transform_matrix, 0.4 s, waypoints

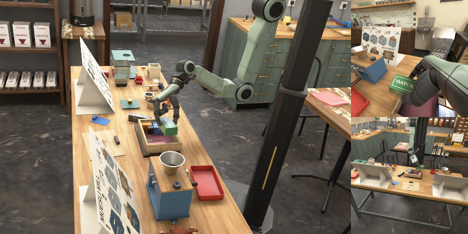R 362 418 145, -37 45 -82, 78 63 0, 30, tips 19 23 149, 19 90 150, 8 54 75, -13 52 68. Base. Camera 17 1594 883, 22 -84 -50, -94 -31 11
matrix: -0.512 0.778 -0.365 0.362 0.636 0.629 0.448 0.418 0.578 -0.003 -0.816 0.145; gripper: 0.030; thumb: 0.019 0.023 0.149; index: 0.019 0.090 0.150; middle: 0.008 0.054 0.075; ring: -0.013 0.052 0.068
base: 0.000 0.000 0.000

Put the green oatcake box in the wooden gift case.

matrix: -0.498 0.821 -0.281 0.410 0.719 0.571 0.396 0.388 0.486 -0.005 -0.874 0.125; gripper: 0.015; thumb: 0.021 0.044 0.145; index: 0.022 0.069 0.146; middle: 0.008 0.054 0.076
base: 0.001 0.000 0.000
